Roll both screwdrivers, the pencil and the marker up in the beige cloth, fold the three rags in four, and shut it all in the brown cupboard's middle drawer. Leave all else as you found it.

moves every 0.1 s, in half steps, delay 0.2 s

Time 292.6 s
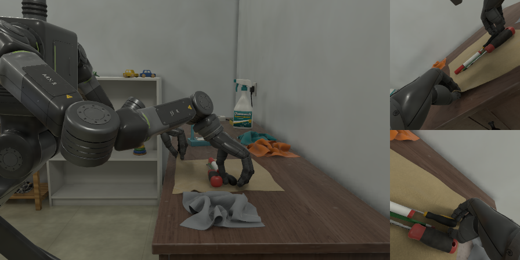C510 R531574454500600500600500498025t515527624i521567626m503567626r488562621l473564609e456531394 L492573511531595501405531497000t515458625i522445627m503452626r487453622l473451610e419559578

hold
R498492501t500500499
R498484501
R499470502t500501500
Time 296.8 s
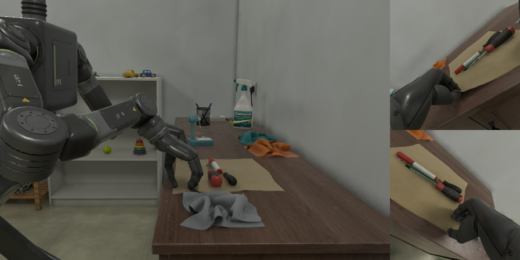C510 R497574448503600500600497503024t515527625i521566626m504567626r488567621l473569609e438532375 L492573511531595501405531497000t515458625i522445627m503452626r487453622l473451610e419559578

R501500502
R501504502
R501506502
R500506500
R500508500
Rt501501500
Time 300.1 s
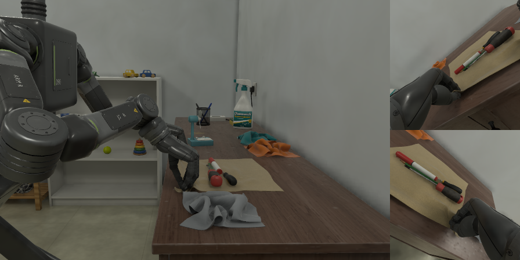C510 R499575449503600500600497503000t513542624i521547625m504548625r488547621l472549609e438532376 L492573511531595501405531497000t515458625i522445627m503452626r487453622l473451610e419559578

R504506499
hold
R504506499
R504506499
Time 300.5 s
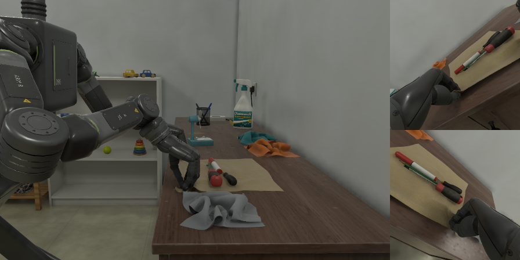C510 R499575449503600500600497503000t512541624i521547625m504548625r488547621l472549609e439532376 L492573511531595501405531497000t515458625i522445627m503452626r487453622l473451610e419559578

R504506499
hold
hold
hold
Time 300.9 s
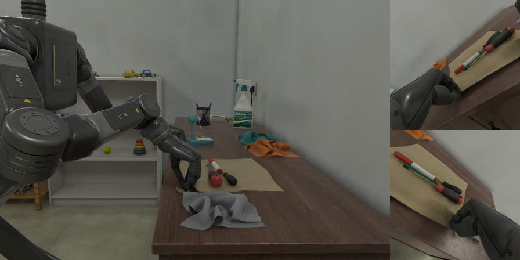C510 R500575449503600500600497503000t512543624i521547624m505548625r488547621l472549609e439532376 L492573511531595501405531497000t515458625i522445627m503452626r487453622l473451610e419559578

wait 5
Rt504516494i499491496m501497498
Rt505519492i499489495m501496498
hold
Rt505519492
hold
hold
R500504500 L502498501
R500502500 L504496501499500502500
R500496500 L506492500499500504500
R502490501 L508490500500500506500
R502484501m500494497 L513488501500500508500
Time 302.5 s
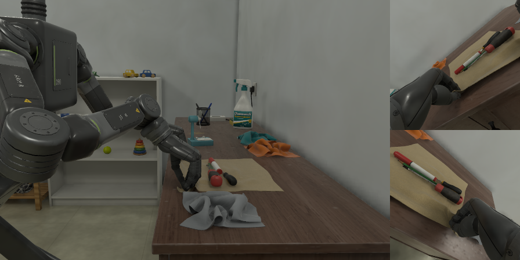C510 R500575448503600500600497503000t512543624i521547624m504549625r488547621l472549609e439532376 L493573511530595501405530497000t515458625i522445627m503452626r487453622l473451610e420559578

R503482503 L515486500498500509500
R503480503 L515484502498500509500
R505480503 L515484500498500509500
R507482502 L515484500500500508500
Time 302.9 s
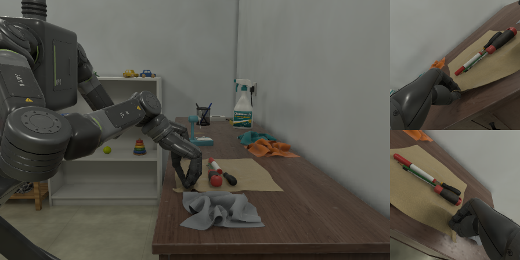C510 R500573449503600500600497503000t512543623i521547624m504549625r488547621l472549609e440531376 L495571511525597500403525497000t515458625i522445627m503452626r487453622l473451610e424558576

R509484502 L515484500500500508500
R509484502t504513496i499496498m501497498r500504500l500504500 L515484502500500508500
R509484502 L515484502500500508500
R509486502 L513486502500500506500
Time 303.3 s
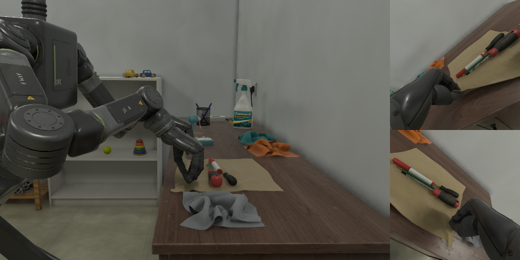C510 R502570449503600500600497503000t512543623i521547625m504549625r488547621l472549609e441530377 L498568511520598500402520497000t515458625i522445627m503452626r487453622l473451610e429556574

R507488502t503506498i501497499m500498499 L511488501500500506500
R504490501t502499499i501500500m499500499 L509492502499500504500
R502492501i501500500
Rt502500499 L502496501
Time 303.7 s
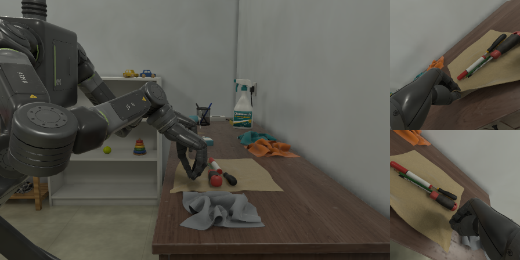C510 R504567449503600500600497503000t513543624i522550625m504551626r488551621l472552609e443530378 L500566511514599500401514497000t515458625i522445627m503452626r487453622l473451610e432555572

Rt502502499m500499500
hold
hold
hold
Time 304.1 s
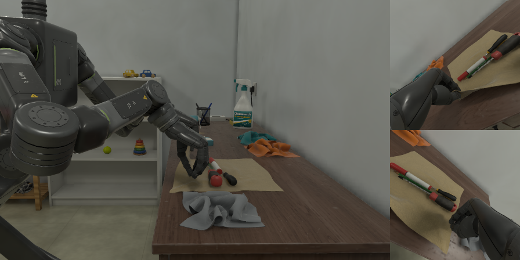C510 R504567449503600500600497503000t513542623i522550625m503551625r488551621l472552609e443530378 L501565511514599500401514497000t515458625i522445627m503452626r487453622l473451610e432555572

Rl500501500
R496500501t501496501i501506501m500505501r500506501l499506501
R494502500t501484502i502516502m500512501r500512500l499515501
R490504501t501477501i500524501m500521501r500522501l501520500
R487506499i499517500m501516499r500517500l501516499
R485506500i498511499m501512499r500512500l501510499
R487506499i499504499l500505499
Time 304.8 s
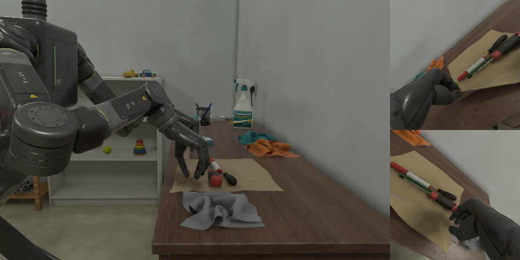C510 R503567449503600500600497503027t514525625i523568627m503566626r487567622l472570610e442530377 L501565511514599500401514497000t515458625i522445627m503452626r487453622l473451610e432555572

R488506501t501499500i499501499
R490508501
R490510501
R492510500
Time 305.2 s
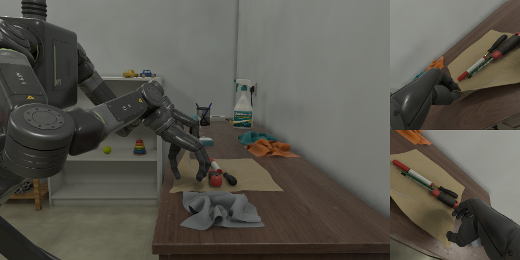C510 R500569449503600500600497503040t515519624i521574626m504574625r487575622l472577609e441531377 L501565511514599500401514497000t515458625i522445627m503452626r487453622l473451610e432555572

R494512502
R498512501
R498512501
R498510501
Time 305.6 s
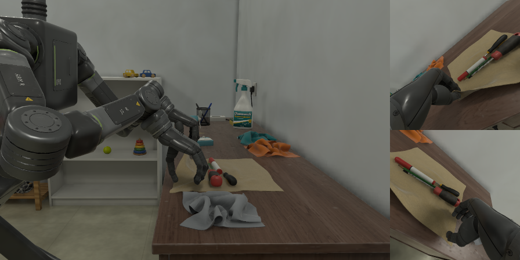C510 R499572449503600500600497503040t515519624i521574625m504574625r487575622l472577609e439532376 L501565511514599500401514497000t515458625i522445627m503452626r487453622l473451610e432555572

R498510501
hold
R499504502
hold
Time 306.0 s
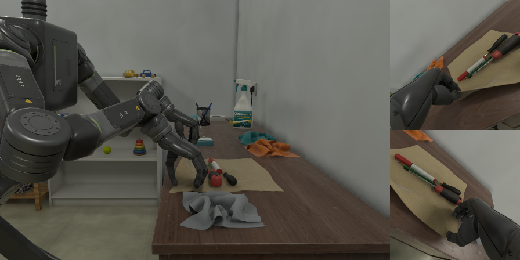C510 R499574449503600500600497503040t515519624i521574625m504574625r487575622l472577609e439532376 L501565511514599500401514497000t515458625i522445627m503452626r487453622l473451610e432555572

hold
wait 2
R500500500
R500504500
R498506501
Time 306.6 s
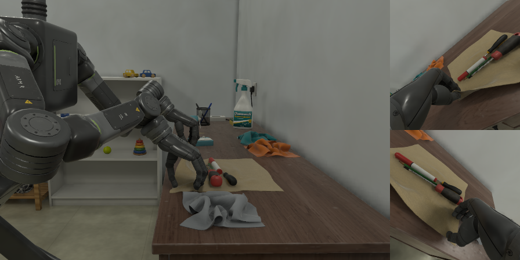C510 R499574449503600500600497503040t515519624i521574625m504574625r487575622l472577609e439533377 L501565511514599500401514497000t515458625i522445627m503452626r487453622l473451610e432555572

R498508501
R498508501
hold
Rt500500501
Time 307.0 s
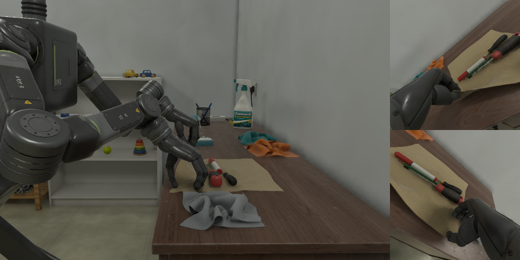C510 R499575449503600500600497503040t515519624i521574625m504574625r487575622l472577609e439533377 L501565511515599500401515497000t515458625i522445627m503452626r487453622l473451610e432555572

hold
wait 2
Rt501505500i500495500m500495500r500494500l501493500
hold
R500506500t501506500i500495500m500495500r500494500
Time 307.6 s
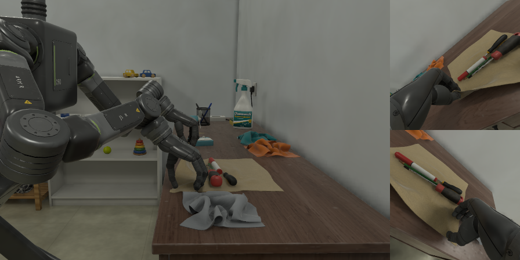C510 R499575449502600500600497503039t515519625i521573625m504573625r487574622l472575609e439533377 L501565511514599500401514497000t515458625i522445627m503452626r487453622l473451610e432555572

R500506500i500495500m500495500r500494500l500495500
Rt500506500i500495500m500495500r500494500l500496500
Rt500506500i500495500m500495500r500494500l500496500
Rt500507500i500495500m500495500r500494500l500496500
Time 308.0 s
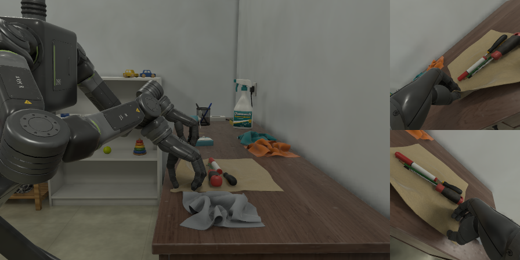C510 R499575449502600500600498503029t515523625i521566626m504566625r487565622l473567609e439533377 L501565511514599500401514497000t515458625i522445627m503452626r487453622l473451610e432555572

Rt501507500i500494500m500495500r500494500l500496500
R499506498t501507500i500494500m500495500r500494499l500496500
Rt501507500i500494500m500495500r500494499l500496500
Rt501508500i500493500m500495500r500494500l500496500
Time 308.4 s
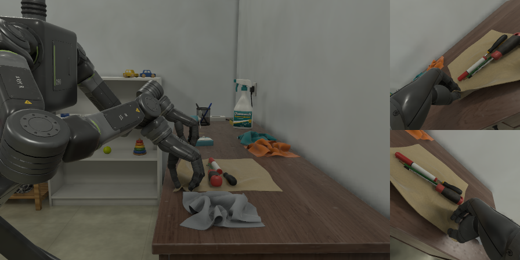C510 R499575449503600500600497503017t514528625i521560626m504560625r487558622l472563609e439533377 L501565511515599500401515497000t515458625i522445627m503452626r487453622l473451610e432555572

Rt500508499i500493499m500495500l500496500
R500506500t500509499i500492499m500495500r500495500l500496500
Rt500508499i500492499m500495500r500494500l500496500
Rt501507500i500494499m500494500l500496500
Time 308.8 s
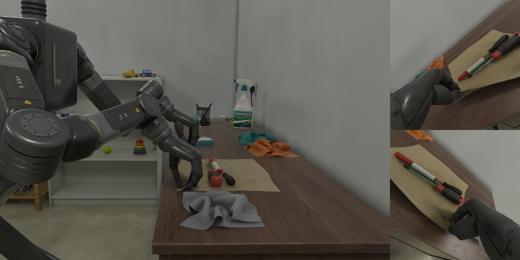C510 R499575449503600500600497503002t514536625i521553626m504553626r487551622l472557609e439533377 L501565511514599500401514497000t515458625i522445627m503452626r487453622l473451610e432555572

Rt501501499i500494498m500494499l500496500
Rt501507498m500498499l500494500
Rt502512496i499493497m500498498
R498506501t502516495i499492497m500498498
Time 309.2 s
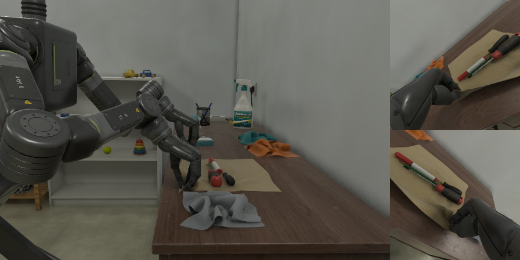C510 R500575449503600500600497503000t514536625i522550625m504549625r487547622l472551609e439533377 L501565511514599500401514497000t515458625i522445627m503452626r487453622l473451610e432555572

hold
hold
hold
R500506500
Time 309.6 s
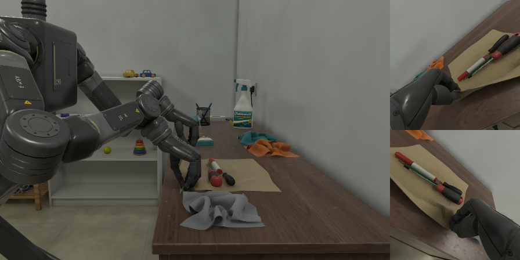C510 R499575449503600500600497503000t514540624i522547625m504550625r487547622l472549609e439533377 L501565511514599500401514497000t515458625i522445627m503452626r487453622l473451610e432555572

hold
R502506499
hold
R502506499
R502506499
hold
R502506499
R502506499
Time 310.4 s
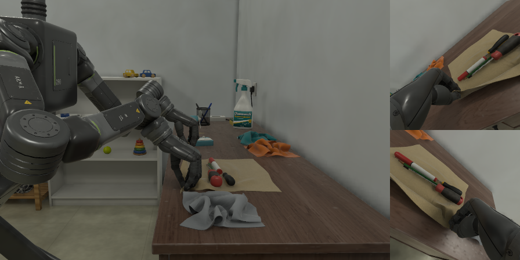C510 R500575449503600500600497503000t514540624i522547625m504550625r487547622l472549609e439533377 L501565511515599500401515497000t515458625i522445627m503452626r487453622l473451610e432555572

R504506499
hold
R502506501
R502506501
hold
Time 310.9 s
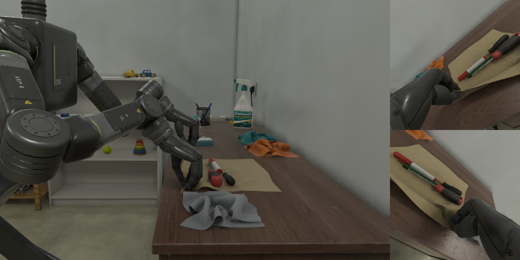C510 R500575449503600500600497503000t514541624i522547625m504550625r487547622l472549609e439533377 L501565511515599500401515497000t515458625i522445627m503452626r487453622l473451610e432555572

R502506499
R502506499
hold
R502506499
R502506499
R502506499
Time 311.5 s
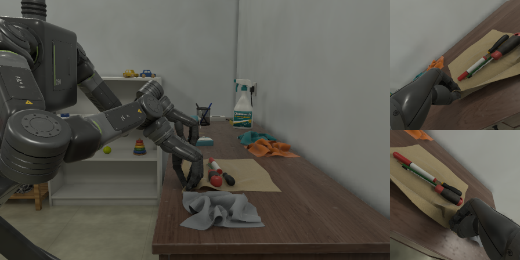C510 R501575449503600500600497503000t514541624i522547625m504550625r487547622l472549609e439533377 L501565511515599500401515497000t515458625i522445627m503452626r487453622l473451610e432555572

R502506499
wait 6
R500508500
hold
R500506500
hold
hold
hold
hold
Rt502509497i499497498m500499499r500503500l500502501
R498508501t502496500i500509502m500509501r499511501l498511502
Rt501482501i500522502m500519501r499522502l499521501
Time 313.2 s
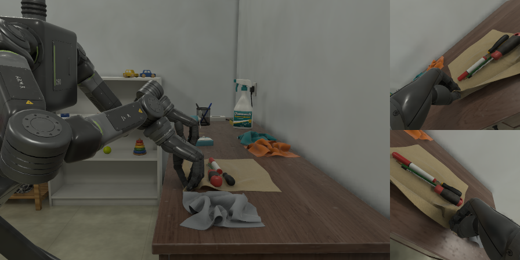C510 R501575449503600500600497503000t514541624i522547625m504550625r487547622l472549609e439533377 L501565511515599500401515497000t515458625i522445627m503452626r487453622l473451610e432555572

R496508499t501477501i501524502m500522501r500521500l500522500
Rt501476500i499522500m500515499r501514499
R494508500t501480500i499520498m500509499r501508498l501509499
Rt500482500i499517498r500506499l501505499
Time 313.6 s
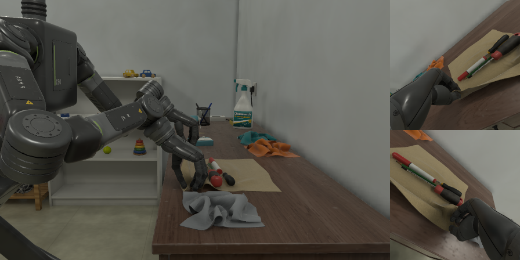C510 R501575449503600500600497503023t515529624i522565626m504570626r487568623l471571610e439533377 L501565511514599500401514497000t515458625i522445627m503452626r487453622l473451610e432555572

R492506500t500485500i500509499m500502500
Ri500498501
R494506500t500496501i500499501r500499500l501499500
R494506500t500508501i500498501m500499500r500498500l500498500
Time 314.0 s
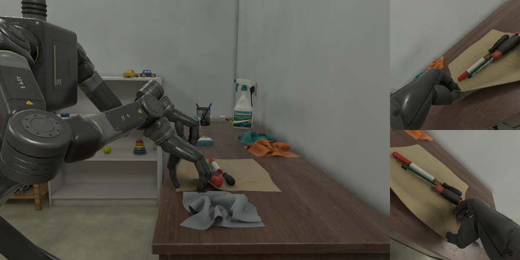C510 R501575449503600500600497503050t515514623i521582624m504575625r487575621l472577609e439533377 L501565511514599500401514497000t515458625i522445627m503452626r487453622l473451610e432555572

Rt500514500i500497500m500498499
R494508500t500515499i500496500m500497499
R496508499
R498506499t501508499i500497500m500497500r500498500l500498500
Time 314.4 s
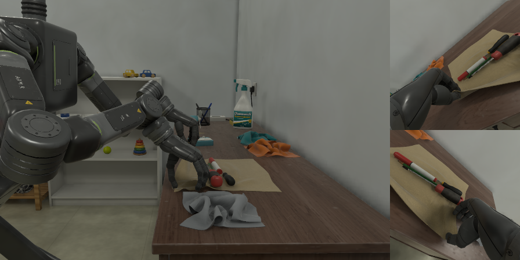C510 R500575449502600500600498503041t515520624i521578625m504574625r487574621l472576609e439533377 L501565511515599500401515497000t515458625i522445627m503452626r487453622l473451610e432555572

R498506499t500503500r500497500l500497500
Rt500500501r500497500l501496500
Rt500498501i500499500r500497500
Rt500497501l500498500
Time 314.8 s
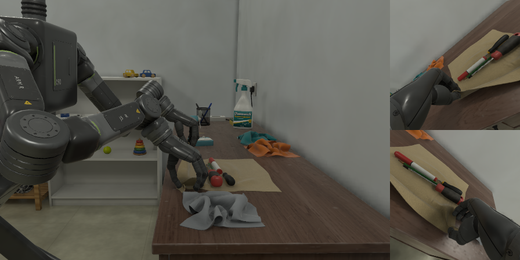C510 R500575449503600500600497503030t515528623i521575625m504571624r487571621l472573609e438533377 L501565511514599500401514497000t515458625i522445627m503452626r487453622l473451610e432555572

Rm500499501r500498500l500498500
Rt500496501
hold
hold
Rr500499500
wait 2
R496506501499500502500l500499500
hold
R498506501499500504500
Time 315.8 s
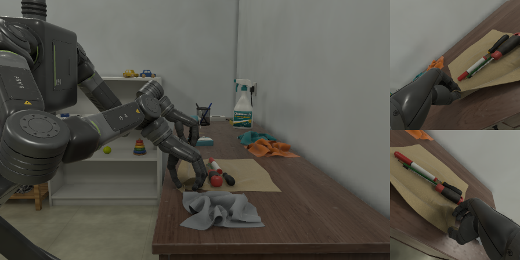C510 R500575449503600500600497503029t516528623i521575625m504570625r487567621l473570609e439533377 L501565511514599500401514497000t515458625i522445627m503452626r487453622l473451610e432555572

R498506501500500506500
hold
R496508501499500504500
R496508499
